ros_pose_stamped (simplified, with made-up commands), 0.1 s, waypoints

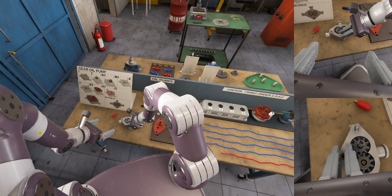R 454 -22 62, 33 57 -75, 87 -50 1, 13. L 358 95 283, 45 -51 -73, -75 -66 -1, 94. Base. Camera 12 -22 904, 58 -18 -79, -30 -95 0
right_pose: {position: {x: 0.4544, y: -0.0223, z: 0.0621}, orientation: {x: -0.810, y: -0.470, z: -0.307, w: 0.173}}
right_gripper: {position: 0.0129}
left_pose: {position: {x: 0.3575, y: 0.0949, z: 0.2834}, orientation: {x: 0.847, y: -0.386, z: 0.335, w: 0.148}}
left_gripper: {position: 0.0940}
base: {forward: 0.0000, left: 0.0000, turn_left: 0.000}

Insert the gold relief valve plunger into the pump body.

right_pose: {position: {x: 0.4530, y: -0.0229, z: 0.0577}, orientation: {x: -0.812, y: -0.467, z: -0.303, w: 0.176}}
right_gripper: {position: 0.0079}
left_pose: {position: {x: 0.3581, y: 0.0950, z: 0.2833}, orientation: {x: 0.847, y: -0.386, z: 0.335, w: 0.147}}
base: {forward: 0.0003, left: -0.0004, turn_left: 0.001}
